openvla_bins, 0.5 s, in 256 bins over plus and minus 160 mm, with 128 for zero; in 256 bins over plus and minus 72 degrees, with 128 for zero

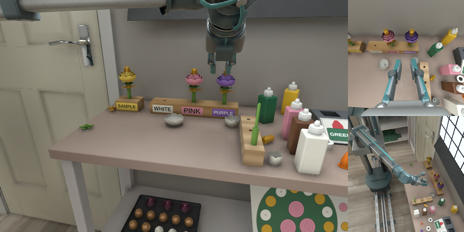R 112 -118 533, 12 34 93, 99 5 -15, 22. Base. Camera 1077, -1 -92 -38

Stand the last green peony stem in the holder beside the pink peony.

154 159 80 96 135 140 58 128 128 128
